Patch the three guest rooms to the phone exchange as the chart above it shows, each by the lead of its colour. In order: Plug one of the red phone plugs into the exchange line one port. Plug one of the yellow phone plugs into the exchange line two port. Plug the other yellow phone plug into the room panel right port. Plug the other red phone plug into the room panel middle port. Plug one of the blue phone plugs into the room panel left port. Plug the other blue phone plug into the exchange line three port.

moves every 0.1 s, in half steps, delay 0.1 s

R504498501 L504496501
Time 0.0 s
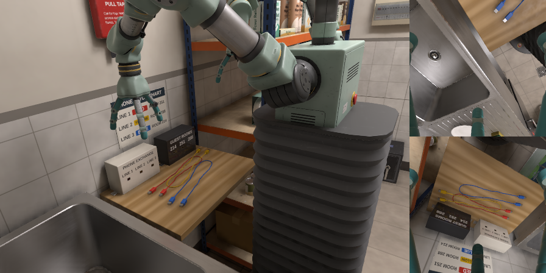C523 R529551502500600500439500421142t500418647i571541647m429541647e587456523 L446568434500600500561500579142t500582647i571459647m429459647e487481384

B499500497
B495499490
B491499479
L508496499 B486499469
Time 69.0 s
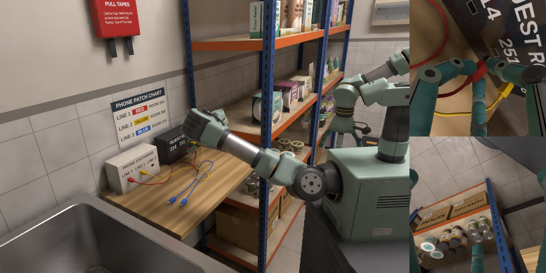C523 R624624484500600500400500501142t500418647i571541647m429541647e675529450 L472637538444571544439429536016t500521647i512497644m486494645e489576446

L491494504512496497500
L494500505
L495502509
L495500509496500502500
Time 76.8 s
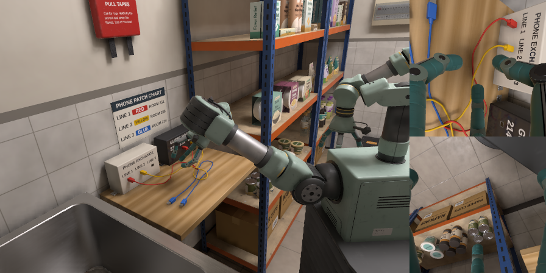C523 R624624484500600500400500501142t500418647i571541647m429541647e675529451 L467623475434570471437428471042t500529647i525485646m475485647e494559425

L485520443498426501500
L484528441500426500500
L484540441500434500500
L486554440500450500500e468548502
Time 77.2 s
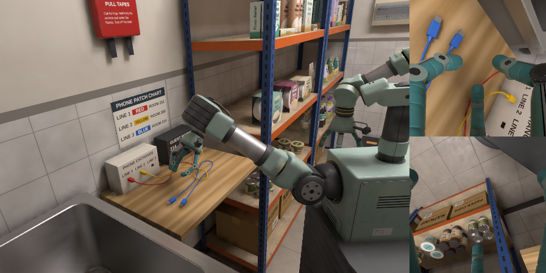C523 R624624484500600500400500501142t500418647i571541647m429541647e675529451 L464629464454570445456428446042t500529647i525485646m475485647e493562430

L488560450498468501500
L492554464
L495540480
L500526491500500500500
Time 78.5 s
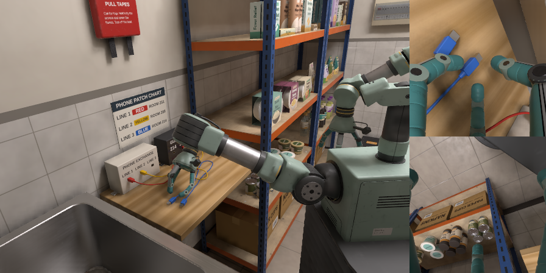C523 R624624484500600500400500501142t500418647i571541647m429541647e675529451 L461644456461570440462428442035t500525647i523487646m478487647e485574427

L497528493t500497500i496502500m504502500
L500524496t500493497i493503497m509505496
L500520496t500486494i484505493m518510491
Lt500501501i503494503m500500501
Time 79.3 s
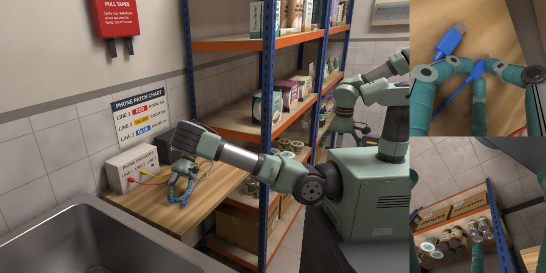C523 R624624483500600500400500501142t500418647i571541647m429541647e675529451 L461649456462570439463428441020t500521647i516494645m485494645e483577427

Li484506492m516507491
hold
Li487501494m513503493
Lm513501494
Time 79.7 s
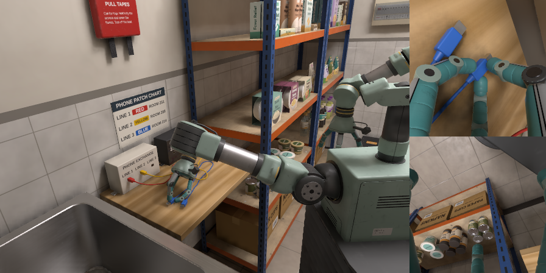C523 R623624484500600500400500501142t500418647i571541647m429541647e675529451 L461650455462570439463428441015t500521647i514498644m488498643e483578427

Lm513500494
hold
hold
hold
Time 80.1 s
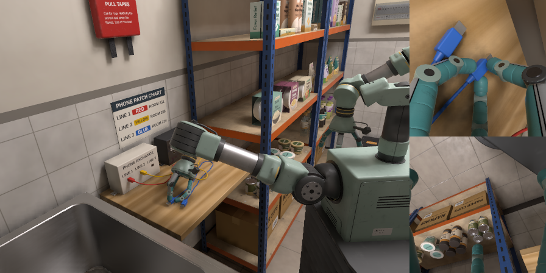C523 R624624484500600500400500501142t500418647i571541647m429541647e675529451 L461649455462570439463428441015t500521647i514497644m488498643e483578427

L501496497
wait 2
L502486499
L503472501
L506452508500504500500
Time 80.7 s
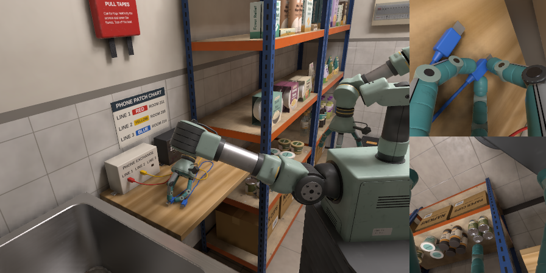C523 R624624484500600500400500501142t500418647i571541647m429541647e675529451 L461647456462570439463428441015t500521647i514497644m488498643e484576427

L510434517500512500500
L515422537502528499500
L520418557502546499500
L524428575502560499500e527458512
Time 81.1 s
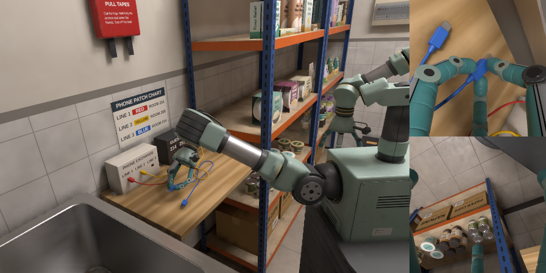C523 R624624484500600500400500501142t500418647i571541647m429541647e675529451 L462634463453570447453429448015t500521647i514497644m488498643e489566428

L525444583500568500500
L522462585500572500500
L520472586502574499500
L518482586502574499500
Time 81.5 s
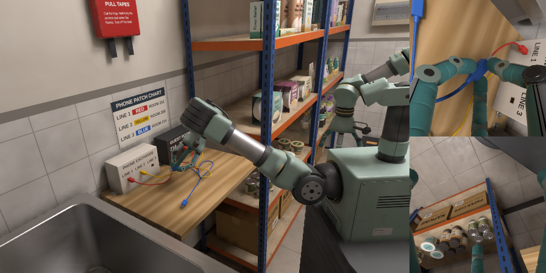C523 R624624484500600500400500501142t500418647i571541647m429541647e675529451 L466626480434570474434429475015t500521647i514497644m488497643e492562430

L518488586502574499500
L514496588502574499500
L511502592502574499500
L508512593501574497500
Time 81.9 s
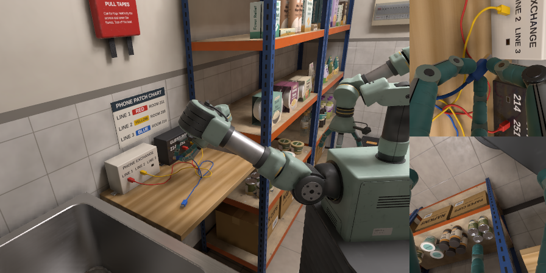C523 R624624483500600500400500501142t500418647i571541647m429541647e675529451 L468626498430571508430429508015t500521647i514497644m488497643e490565429

L502518596501572497500
L494528593502564499500
L488534583502552499500
L485536562502534499500
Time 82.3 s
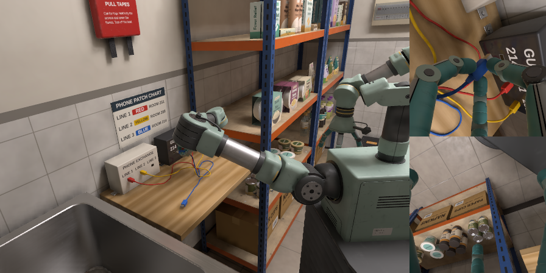C523 R624624484500600500400500501142t500418647i571541647m429541647e675529451 L467632519441572537440430539015t500521647i514497644m488497643e485576429

L483532543502518499500
L484522523
L490514511
hold
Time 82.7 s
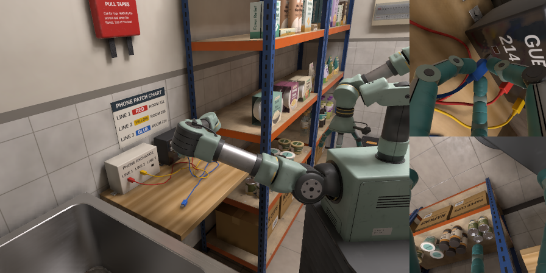C523 R624624484500600500400500501142t500418647i571541647m429541647e675529451 L464637524443572541441430542015t500521647i514497644m488497643e483580432

L499500498
hold
hold
hold
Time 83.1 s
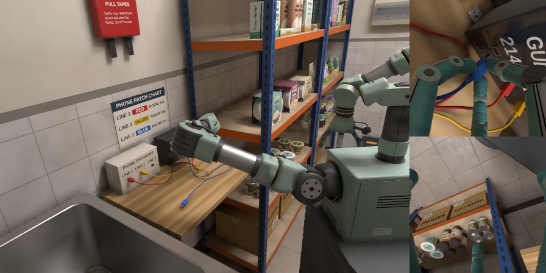C523 R624624483500600500400500501142t500418647i571541647m429541647e675529451 L464637524443572541441430541015t500521647i514497644m488497643e483581432

L497496503496500500500
L493496508490498498500
L492494510489498496500
L493496508492498497500
L495498509
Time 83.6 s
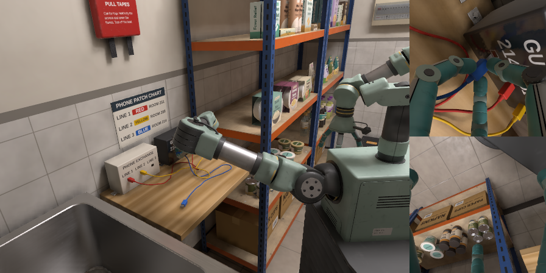C523 R624624484500600500400500501142t500418647i571541647m429541647e675529451 L462637526444575536440434545015t500521647i514497644m488497643e485578436

L495502509498500501500
L494502507497500503500
L494498505495500504500
L495492503502500499500
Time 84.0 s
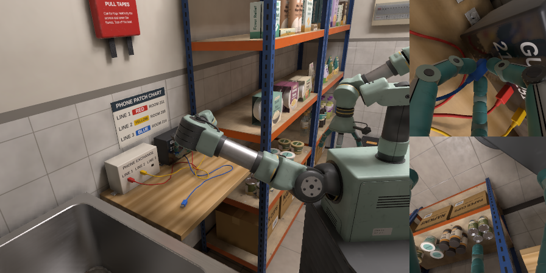C523 R624624483500600500400500501142t500418647i571541647m429541647e675529451 L461638527444575534440434546015t500521647i514497644m488497643e486577439

L494492501510500493500
L493496499508500494500
L492498502500500500500
L495498503495500504500
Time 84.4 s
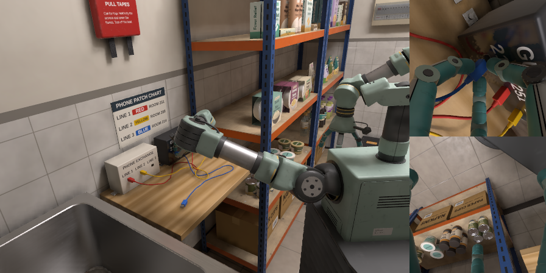C523 R624624483500600500400500501142t500418647i571541647m429541647e675529451 L460637527446576537438435544016t500521647i514496644m488496643e485579437

L497496503
L500496500
hold
hold
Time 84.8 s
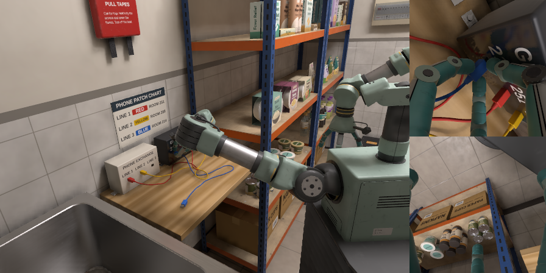C523 R624624484500600500400500501142t500418647i571541647m429541647e675529451 L460637528444575535440434545016t500521647i514495644m488496643e486578439

Li493501497m507501497
Li499500500m501500500
L501496497503500501500t500502500i501499500m499499500
L504498494t500503500i502499500m498499500
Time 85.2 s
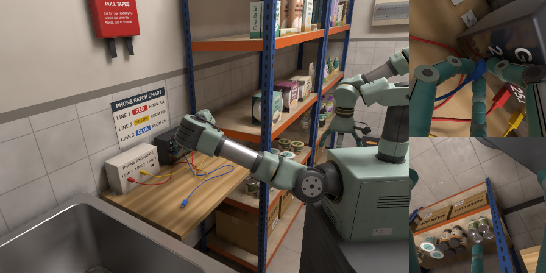C523 R624624483500600500400500501142t500418647i571541647m429541647e675529451 L460637528444575535440434545017t500521647i515495645m488495644e486578438

L507498490505502502500
L512498488507502501500
L515498489507502501500
L513498490505502502500
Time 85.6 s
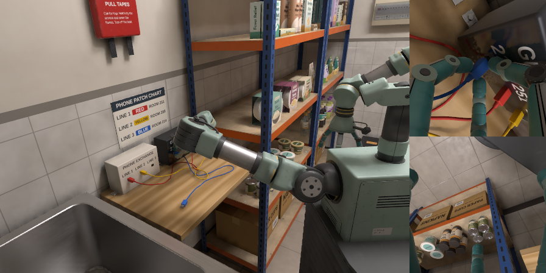C523 R624624484500600500400500501142t500418647i571541647m429541647e675529451 L461637527444574538441432543021t500523647i517494645m486494643e484580435

Li501498501m497497501
L505496496503500501500i502496501m496496502
Li503496502m495495503
Lt500499500i502497501
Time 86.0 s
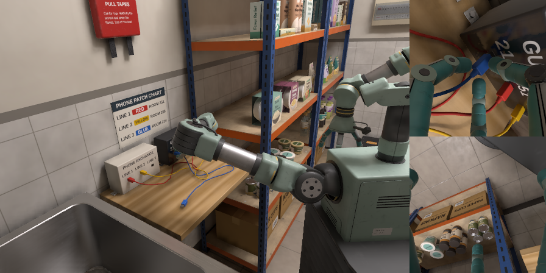C523 R624624484500600500400500501142t500418647i571541647m429541647e675529451 L462637526444572540441431542026t500524647i518491646m483491645e484580434

Li502498501
Li491504500m508504500
Li492504500
Li491505500m509505500
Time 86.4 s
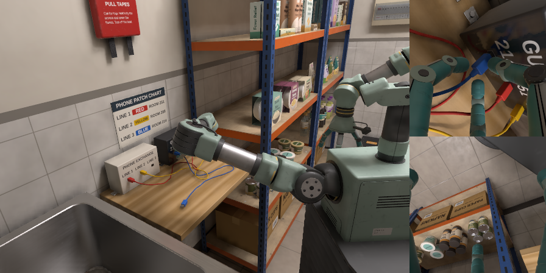C523 R624624484500600500400500501142t500418647i571541647m429541647e675529451 L462637526444572540441431542020t500523647i514492647m486492647e484580434

Li490506497m510506497
Li489506497
Li488506496m512507495
Li487506495m513506495
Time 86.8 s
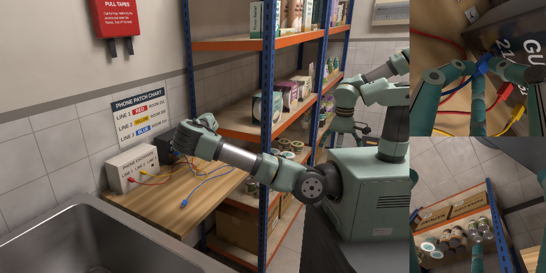C523 R624624483500600500400500501142t500418647i571541647m429541647e675529451 L463637526444572540441431542013t500523647i509495647m490496647e484580434

Li485507492m514505494
Li483507490m517505491
Lm518505490
Li482505490m519504490
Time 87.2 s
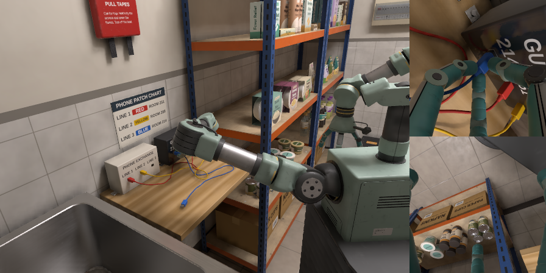C523 R624624483500600500400500501142t500418647i571541647m429541647e675529451 L463637526444572540441431542011t500523647i509496647m492497647e484580434

hold
hold
L493496503
L489494505
L485492507
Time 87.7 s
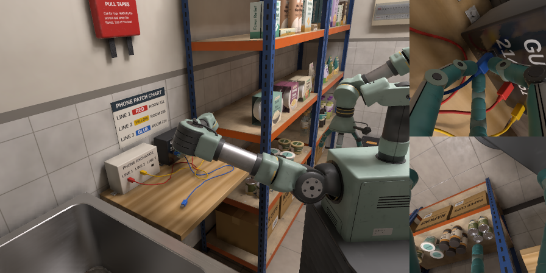C523 R624624483500600500400500501142t500418647i571541647m429541647e675529451 L462637526444573540441431542012t500523647i509495647m492495647e484580434

L482492508i493503495m506503496
L481494511i489506493m509505494
L480496514i485509491m511509492
Li486509491m514512490
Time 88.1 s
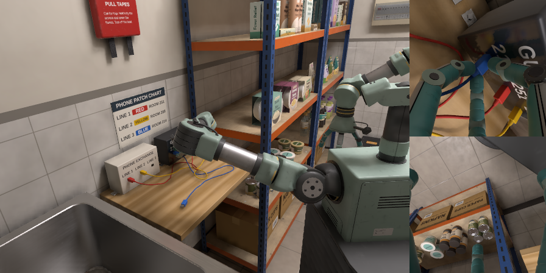C523 R624624483500600500400500501142t500418647i571541647m429541647e675529451 L461637527444573540441432543014t500523647i509493647m491493646e484580435

L486496509m513513490
Lm513514490
L490496507
L495496503
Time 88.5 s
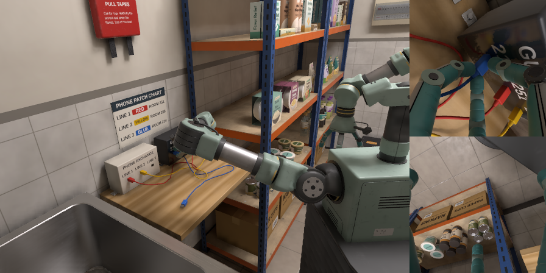C523 R624624483500600500400500501142t500418647i571541647m429541647e675529451 L461637527444573540441432543013t500523647i509494646m491494646e484581436

L499496498
L501494497
hold
hold
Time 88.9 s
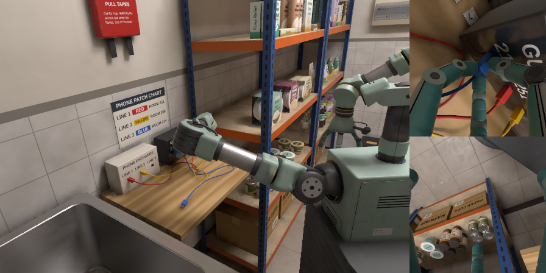C523 R623624484500600500400500501142t500418647i571541647m429541647e675529451 L461638527444573540441431543011t500523647i509497646m491498645e484581435

hold
L500494500501500502500t500503500i515489501m485488501
L504496500t500506500i521484501m479484501e500504504
L506494499t500506500i523483500m477482500e499504503
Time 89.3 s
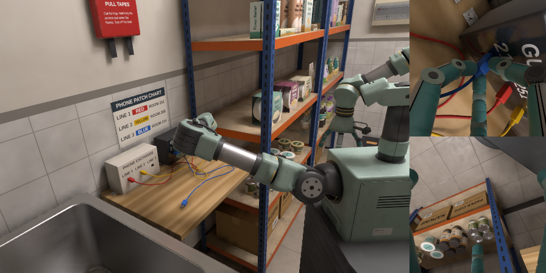C523 R623624484500600500400500501142t500418647i571541647m429541647e675529451 L461637527444572540441431543027t500525647i518490646m482491646e484580435

L508492494500500500500i511493501m489492501
L509484491i501501500m500500501
L514478487i496504501
L518466481m504503500
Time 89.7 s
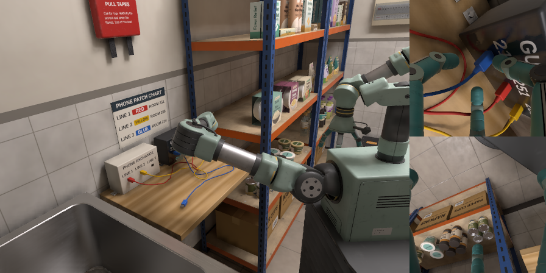C523 R624624484500600500400500501142t500418647i571541647m429541647e675529451 L463635525444572540441431543044t500529647i527485647m473484647e484580434

L522454470i498501500
L525442449500496500500
L527438424500490500500
L526440398501482502500
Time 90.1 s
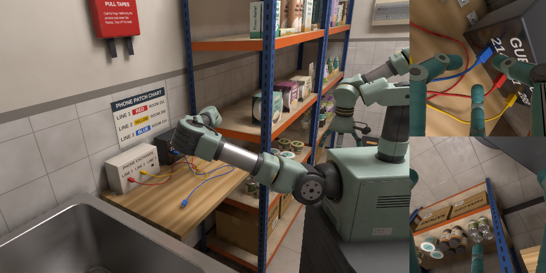C523 R624624484500600500400500501142t500418647i571541647m429541647e675529451 L467626517443572539440431541042t500529647i525485647m475485647e484576426

L523450379501472502500
L522464371499456503500
L519478374499442503500
L514490392499432503500
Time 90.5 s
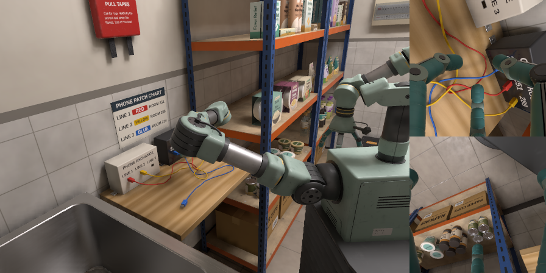C523 R624624483500600500400500501142t500418647i571541647m429541647e675529451 L471619491433571521432429521042t500529647i525485647m475485647e487568414

L510498412499428503500
L506504431498426501500
L506506442498424501500
L505506449498426501500
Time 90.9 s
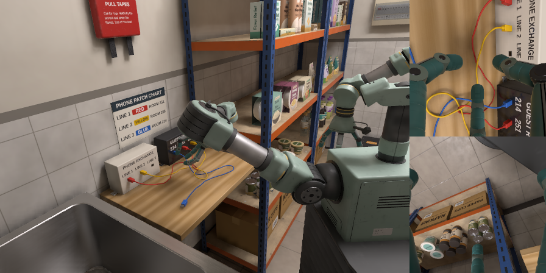C523 R624624484500600500400500501142t500418647i571541647m429541647e675529451 L472620479430571491430429491042t500529647i525485647m475485647e493559420

L504508452499426503500
L501508455499428503500
L501512460501426502500
L499514461500428500500
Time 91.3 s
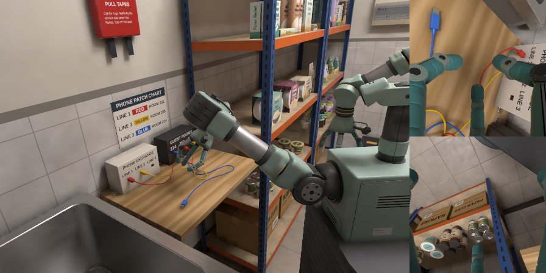C523 R624624484500600500400500501142t500418647i571541647m429541647e675529451 L473623469444570455446428456042t500529647i525485647m475485647e495558428

L499518461500428500500
L500522456498428501500e484530523
L499530454498430501500e481532516
L500546452498442501500e478536504
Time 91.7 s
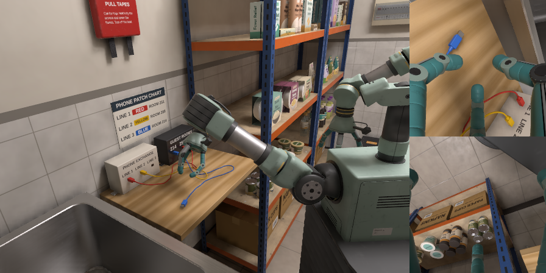C523 R624624484500600500400500501142t500418647i571541647m429541647e675529451 L473627461467569436468428439042t500529647i525485647m475485647e493562432

L499556454500458500500
L501556464500476500500
L501546478
L503534488
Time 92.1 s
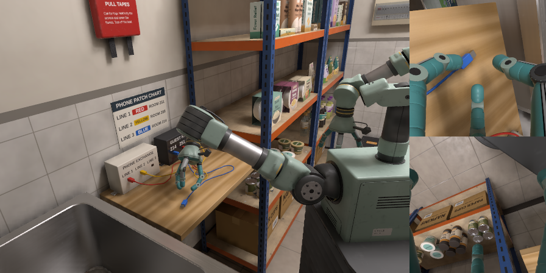C523 R623624483500600500400500501142t500418647i571541647m429541647e675529450 L473639454481569430481428434042t500529647i525485647m475485647e488569430

L501522493
hold
L501500497
hold
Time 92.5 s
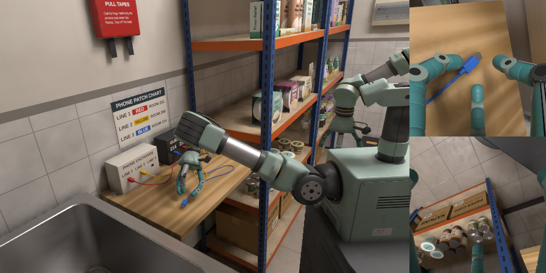C523 R624624484500600500400500501142t500418647i571541647m429541647e675529450 L473641454480569430481428434042t500529647i525485647m475485647e487572430

hold
L499506489502504499500t500495500i496502500m504503500
L495518480502508499500
L494528478t500495500i496502500m504503500
L497530484501506502500t500496500i496503500m504503500
L500528491t500497499i496502499m504502499
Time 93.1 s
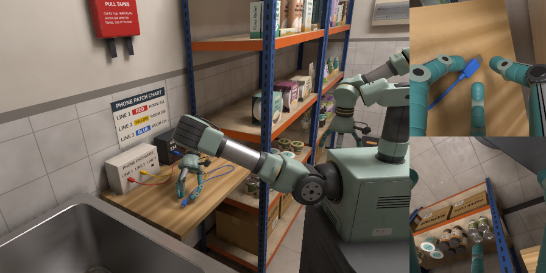C523 R624624483500600500400500501142t500418647i571541647m429541647e675529450 L472645451478570432478428434032t500524647i522487647m479488647e485575427

L500522496t500488495i486508493m515508493
L501512497t500497499i496502499m504502499
Lt500492497i490504496m510504496
Lt500505503i504495504m495495504
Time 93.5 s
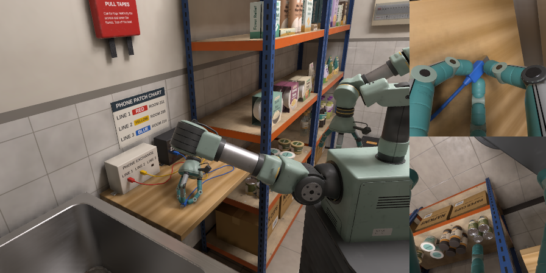C523 R624624484500600500400500501142t500418647i571541647m429541647e675529451 L472649451477570432478428434015t500516644i514494643m486494644e484577427

Li505494504m494494504
Li507492504m493492504
Li485506493m515506492
Lt500501500i484507490m517507490
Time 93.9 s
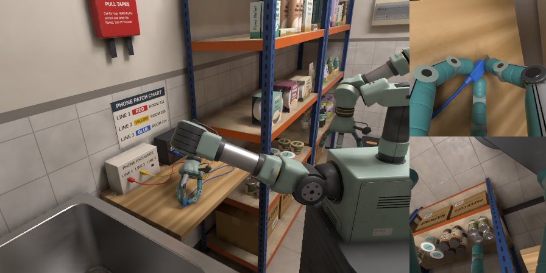C523 R624624483500600500400500501142t500418647i571541647m429541647e675529451 L472649451477570432478428434018t500520647i514494644m486494645e484577427

hold
Li486503492m514503493
Li486500494m514500494
hold
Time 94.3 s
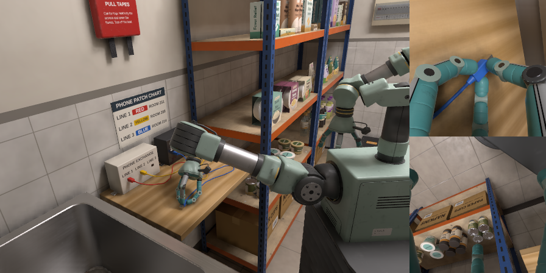C523 R624624484500600500400500501142t500418647i571541647m429541647e675529450 L472649450477570432478428434015t500521646i513498642m487498643e483578427

hold
hold
hold
hold
L502488499
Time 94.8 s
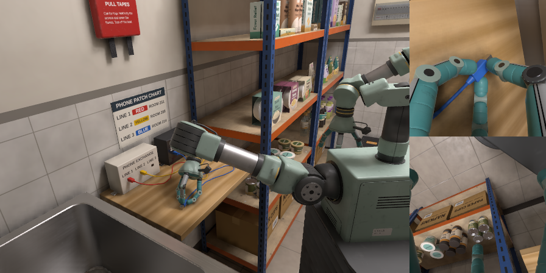C523 R624624484500600500400500501142t500418647i571541647m429541647e675529450 L472649450477570432478428434015t500521646i513498643m487497643e483578427

L502474499500502500500
L499454507500508500500
L495440513500518500500
L490436527502534499500
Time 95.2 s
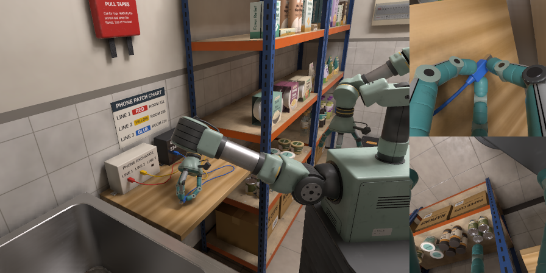C523 R624624484500600500400500501142t500418647i571541647m429541647e675529450 L471643452473570433474428435015t500521646i513498643m487497643e486572427

L486440533502550499500
L483450539502562499500
L480460542500566500500
L479470545501568502500
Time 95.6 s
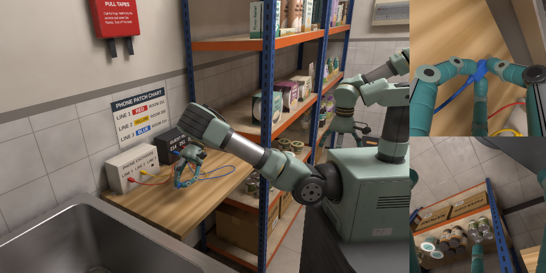C523 R624624484500600500400500501142t500418647i571541647m429541647e675529450 L467633460452570448452429449015t500521646i513498643m487497643e491563426

L476478544500570500500e498496472
L476482544502570499500
L476486544502570499500
L476490544502570499500
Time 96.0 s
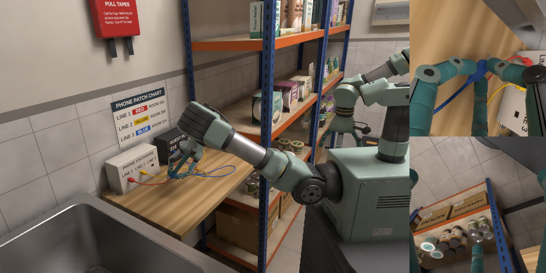C523 R624624484500600500400500501142t500418647i571541647m429541647e675529451 L462630470434571475434429475015t500521646i513498643m487497643e490563419

L474494545500570500500
L471498547500568500500
L469500547500568500500
L465504549502570499500
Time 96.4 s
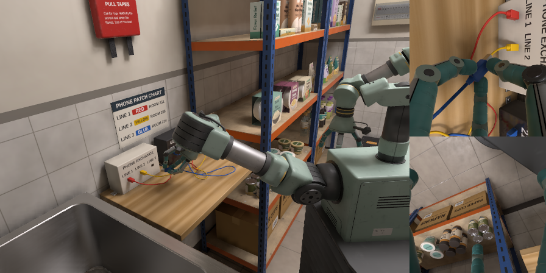C523 R624624483500600500400500501142t500418647i571541647m429541647e675529451 L456630480430571507429430507015t500521646i513498643m487497643e487568409

L464508550502568499500
L464514550502562499500
L463518548500552500500
L466520540500538500500
